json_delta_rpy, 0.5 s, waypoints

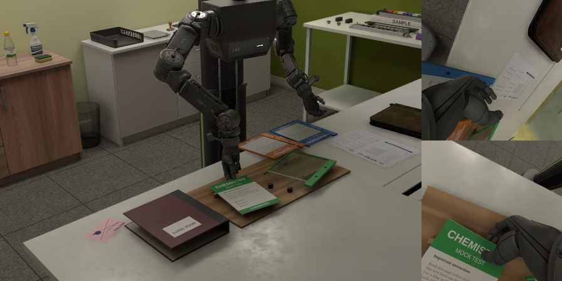R 554 -338 34, 74 -12 -67, -66 12 -75, 20, tips 13 23 105, 20 55 105, 6 56 105, -8 34 56, -18 33 51. L 329 237 107, 98 -12 13, -14 -10 98, 23, tips 13 -22 104, 18 -57 105, 4 -57 105, -11 -57 102, -23 -59 92. Base. Camera 1983 -1173 920, -81 43 -41, 48 88 -3

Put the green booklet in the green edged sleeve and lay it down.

{"right": {"position": {"x": 17.3, "y": -3.4, "z": 1.8}, "rotation": {"roll": -0.6, "pitch": -1.8, "yaw": 0.0}, "thumb": {"thumb_x": 0.1, "thumb_y": -0.1, "thumb_z": 0.0}, "index": {"index_x": 0.4, "index_y": 0.2, "index_z": 0.4}, "middle": {"middle_x": 0.1, "middle_y": 1.0, "middle_z": 0.4}, "ring": {"ring_x": 0.0, "ring_y": 0.0, "ring_z": 0.1}, "little": {"little_x": 0.1, "little_y": 0.0, "little_z": 0.1}}, "left": {"position": {"x": 0.0, "y": -0.2, "z": 0.1}, "thumb": {"thumb_x": 0.0, "thumb_y": 0.8, "thumb_z": -0.2}, "index": {"index_x": 0.0, "index_y": 0.2, "index_z": 0.0}, "middle": {"middle_x": 0.0, "middle_y": -0.9, "middle_z": 0.3}, "ring": {"ring_x": 0.0, "ring_y": 0.2, "ring_z": 0.0}, "little": {"little_x": -0.1, "little_y": -0.1, "little_z": 0.0}}, "base": {"forward": 0.1, "left": -0.4, "turn_left": 0.0}}
